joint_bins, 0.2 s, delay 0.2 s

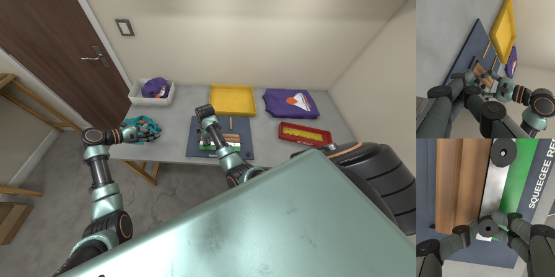R joints 16 -7 86 -6 -102 -165, 504 -194 861, 0 0 -100, -97 26 0, 14, tips 0 -15 143, 12 15 145, -12 16 146. L joints 22 0 84 58 -88 110, 573 36 1008, 18 -85 -50, 10 -49 87, 0, tips 0 -28 139, 12 -24 156, -12 -19 153. Torso joints 806. Base. Camera 117 -29 1554, 48 -23 -85, -42 -91 0

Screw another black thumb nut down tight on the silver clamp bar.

128 129 128 129 128 214 0 128 129 127 128 128 128 128 129 128 128 128 128 128 128 128 0 128 128 127 128 129 128 128 128 128 128 128 128 128
